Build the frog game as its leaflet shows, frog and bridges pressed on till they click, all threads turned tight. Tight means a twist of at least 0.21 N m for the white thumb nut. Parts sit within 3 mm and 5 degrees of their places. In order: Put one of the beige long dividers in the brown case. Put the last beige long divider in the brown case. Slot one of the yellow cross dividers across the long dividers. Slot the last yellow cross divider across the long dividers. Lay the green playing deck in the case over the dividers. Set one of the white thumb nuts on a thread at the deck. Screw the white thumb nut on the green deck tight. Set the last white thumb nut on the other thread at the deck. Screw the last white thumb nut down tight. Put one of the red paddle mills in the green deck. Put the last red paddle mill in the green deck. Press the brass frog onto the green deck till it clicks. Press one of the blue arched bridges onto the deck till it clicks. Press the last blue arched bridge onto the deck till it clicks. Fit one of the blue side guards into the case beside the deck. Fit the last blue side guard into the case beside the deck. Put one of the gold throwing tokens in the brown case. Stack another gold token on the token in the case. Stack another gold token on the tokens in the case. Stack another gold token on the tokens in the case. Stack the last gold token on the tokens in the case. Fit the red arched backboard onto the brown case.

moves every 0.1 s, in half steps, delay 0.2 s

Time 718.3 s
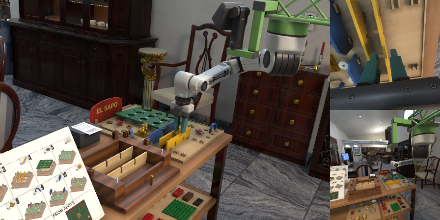C521 R527664621500600500584500446024e596591671

R501542498
R500530500500500500500
R500516500
R502506501
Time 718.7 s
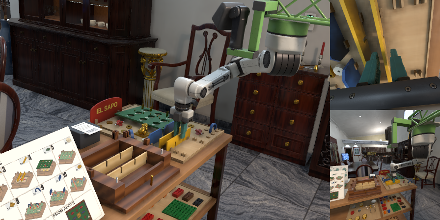C521 R527672621500600500585500447024e596595670

hold
R500498500500500500476
hold
R500500500
hold
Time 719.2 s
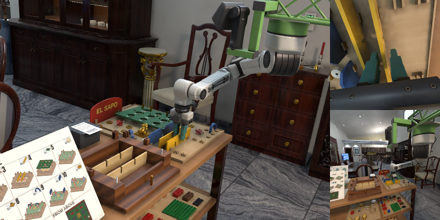C521 R527672621500600500585500447024e596596670

hold
hold
hold
hold
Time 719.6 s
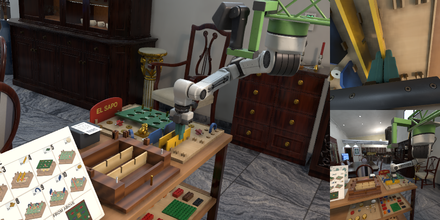C521 R527673621500600500585500447005e596596669

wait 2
R500472500
R498444499e494462510
R493424489500494500500
R483418477500488500500
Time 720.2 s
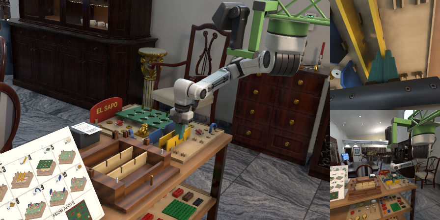C521 R527669622500600500585500447005e596592671

R471424458500478500500
R459440442500468500500
R453456434501464498500
R449468432500464500500
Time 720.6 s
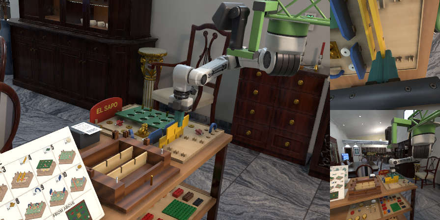C521 R522653615499600500591501458005e585583670

R450476430500464500500e417480464
R452482431500464500500e420484459
R451486433500464500500e425490454
R451490433497464501500e432492454
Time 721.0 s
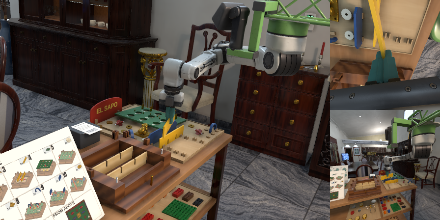C521 R511646600500600501599500484005e566579662

R452492431497464501500
R452494431500464500500
R451496433502464501500
R451498433499464502500
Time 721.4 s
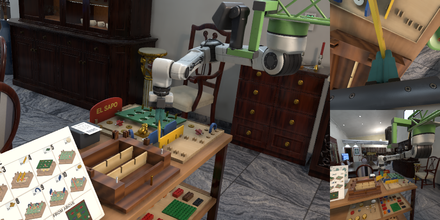C521 R500644586500600500599500512005e551577652

R452498431499464502500e447496440
R452498431500464500500e447488435
R449498432500464500500
R451498433499464502500
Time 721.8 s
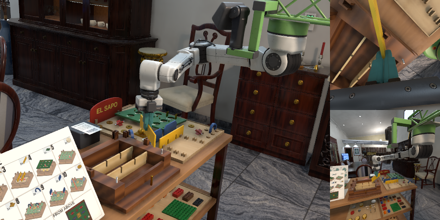C521 R489644571500600500592500538005e538576638

R452500431499464502500
R452502431499464502500
R449508432499462502500e466500423
R451514433499464502500e467502417
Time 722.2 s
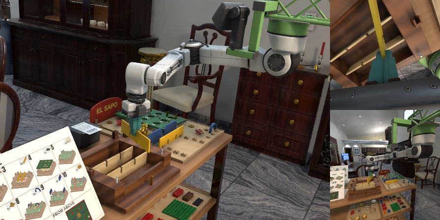C521 R478644556501600500579499562005e529577623

R455524437500466500500e473506418
R461534443500470500500
R474538462499480502500
R486536480501490503500
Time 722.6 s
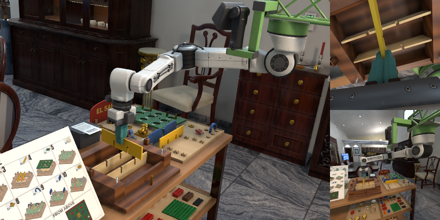C521 R468648543501600500559499580005e523578605

R494522494
hold
hold
R501498503
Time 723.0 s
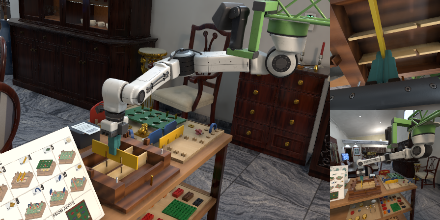C521 R465654538500600500554500584005e522582601

hold
hold
hold
hold
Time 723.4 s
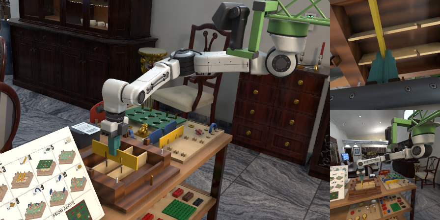C521 R465654539500600500554500584005e522581601

hold
R500500500
R500506500
R500510500
R500510500
R500510500
R500512500
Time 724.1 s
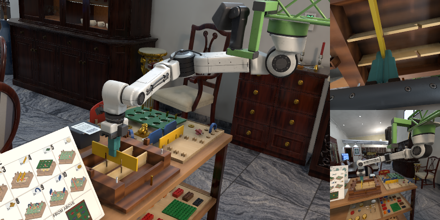C521 R464656539500600500554500584005e522583601

R500512500
R500510500
R500510500
R500510500
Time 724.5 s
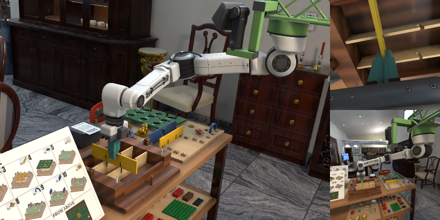C521 R464659539500600500554500584005e523584600

R500510500
R500510500
R500510500
R502510501
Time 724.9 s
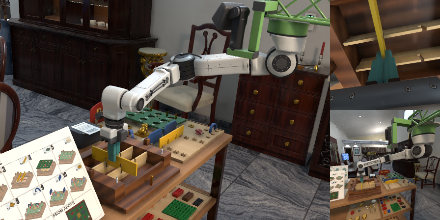C521 R464661539500600500554500584005e523586600

R502510501
R500512500
R501512498
R501510498
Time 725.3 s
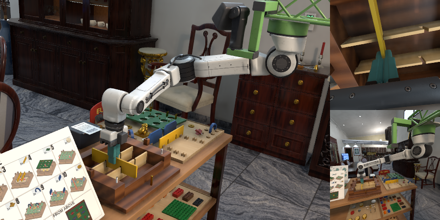C521 R464664539500600500554500584005e523587599

R500508500
R500510500
R500510500
R500510500e501500498
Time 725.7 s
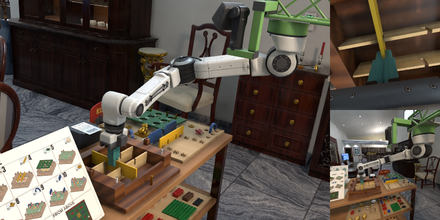C521 R464666539500600500554500584005e523589599

R500510500
R500510500
R502512501
R502512501
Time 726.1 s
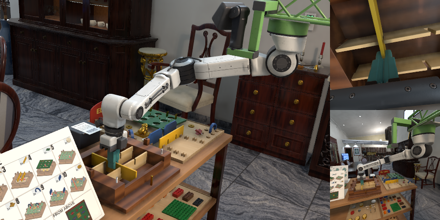C521 R464669539500600500554500584005e523589598

R500508500
hold
hold
R502502501498500499515
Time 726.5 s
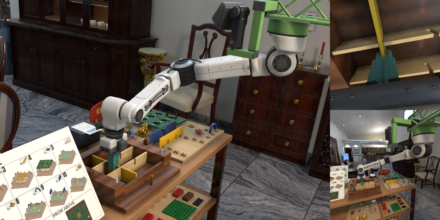C521 R464670539500600500554500584005e523590597

hold
R502502501500500500500
hold
R501500498
hold
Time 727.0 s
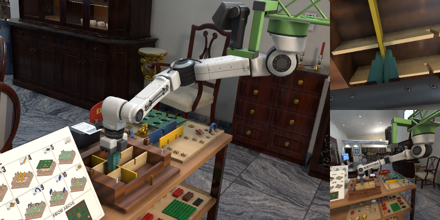C521 R464670539500600500554500584014e524591598

R500498500
hold
hold
R500472500
R502446501500500500504
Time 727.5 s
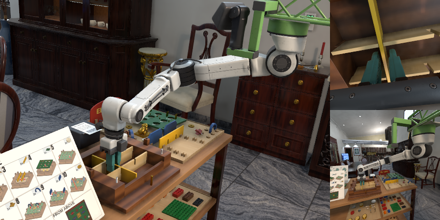C521 R464670539500600500554500584020e524590598

R508432514500506500500e497458533
R516434528500514500500
R528446548500524500500
R538462563500532500500
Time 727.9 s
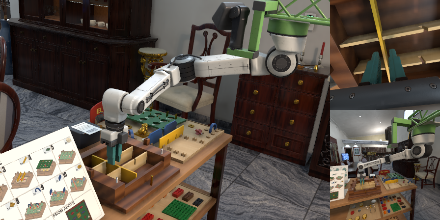C521 R466659541500600500556500583021e523583605

R542476572500536500500e526486584
R543484573499536497500
R544490572499536497500
R544494572501538498500
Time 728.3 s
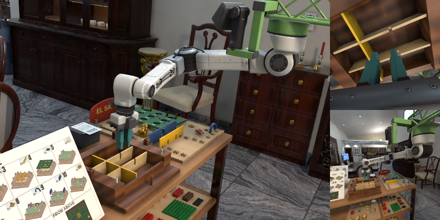C521 R474652554499600500574501567024e529580622

R543496573501538498500
R543498573500536500500e545498570
R543498573500536500500e547496566
R543496573501536498500e551498564
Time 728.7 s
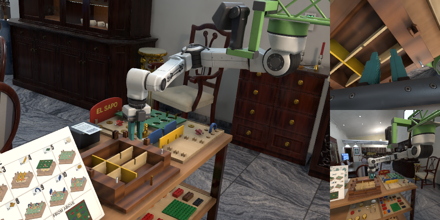C521 R484650570500600500590500544024e539581638

R543498571501536498500e555502561
R543498571500536500500e558502559
R542498572500536500500e562502556
R543500573501536498500e564502553
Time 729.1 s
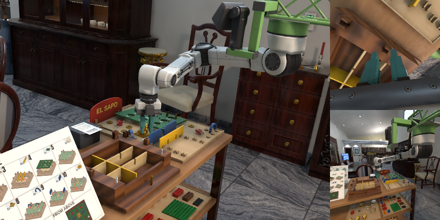C521 R493650585500600500598500518024e551581651

R544502572499536497500e568504550
R542504572500536500500e568502546
R542506572500536500500
R542508572501536498500
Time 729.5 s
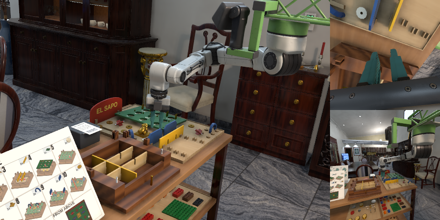C521 R503650601500600499600500490024e566582662

R543516573501536498500
R543524571500536500500
R539534564500534500500
R534544554500528500500
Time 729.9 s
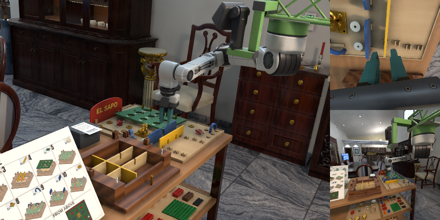C521 R513653616500600500593500464024e583585669

R522546538500518500500
R511540518500508500500e516516500
R503522506
hold
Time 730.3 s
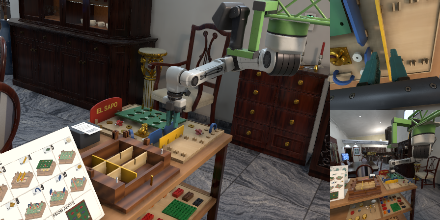C521 R519662626500600499585500448024e592590670

hold
hold
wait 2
R499500497
hold
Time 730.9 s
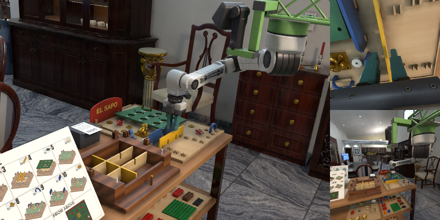C521 R519664627500600500585500447024e592590670

hold
R500500500500502500500
hold
R500502500
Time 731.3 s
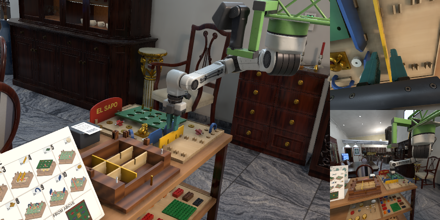C521 R519664626500600500585500447024e592590670

R503520499
R503538499
R502538501
R500528500
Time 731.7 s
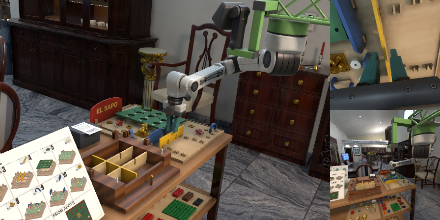C521 R519668626500600499585500447024e592593669

R500516500
hold
hold
R500498500500500500476
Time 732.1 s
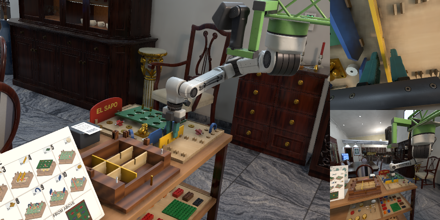C521 R519672626500600499585500447024e592595669

hold
hold
hold
hold
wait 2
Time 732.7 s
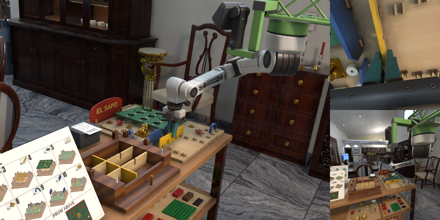C521 R519672626500600499585500447005e592595669

hold
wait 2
R500474500
R499446497
R494430487501492498500
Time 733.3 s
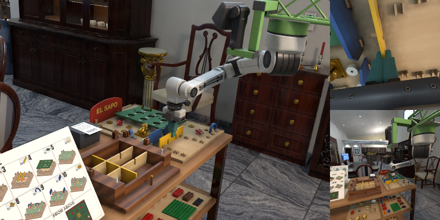C521 R519671626500600500585500447005e592594669

R485428473501482498500
R477436457500474500500e452456495
R469450445500468500500
R467464442500464500500
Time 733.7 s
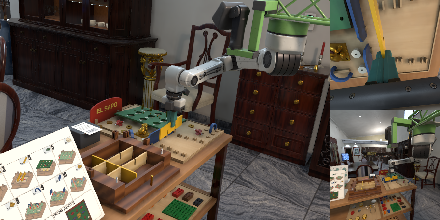C521 R516656621500600500590500457005e586586670

R467470442500464500500
R464474442500464500500
R465478441498464499500
R467480442497464501500
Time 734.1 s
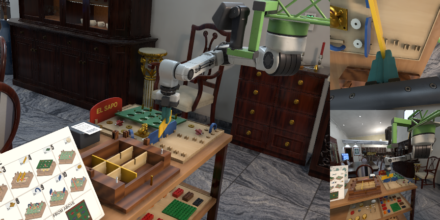C521 R508649609500600500598500483005e572581665

R467482442499462502500e444482468
R466482443500462500500
R467482442500464500500
R467484442499464502500
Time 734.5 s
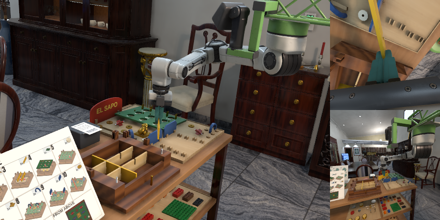C521 R500645596500600500599500511005e559578658

R467484442499464502500
R466486443500464500500
R467488442500464500500e450486451
R467490442500464500500e453484450
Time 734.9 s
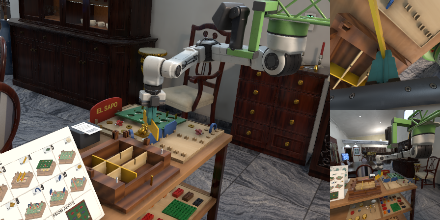C521 R493642584500600500593500537005e548576649

R467492442499464502500
R467498442499464502500
R467502442500464500500
R465508441500464500500
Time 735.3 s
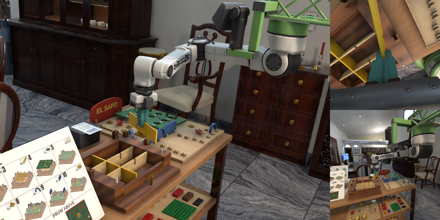C521 R485641571500600500579500561005e539574639

R467518442499464502500
R470536448499468502500e470512444
R476550458500474500500e478522450
R485550473500484500500e488524468
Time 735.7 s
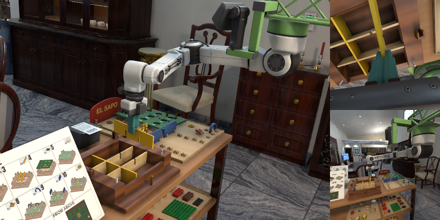C521 R477645559501600500560500580005e531577626

R494542487499492502500e496524484
R497522498
hold
hold
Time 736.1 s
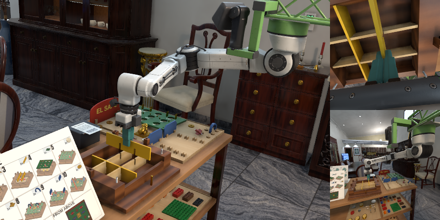C521 R475654556501600499554500584005e529581621

hold
R501500498
R501506498
R500510500
R500510500
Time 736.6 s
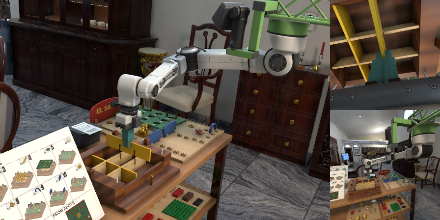C521 R475655555500600499554500584005e529582621

R500510500
R500510500
R500510500
R500510500
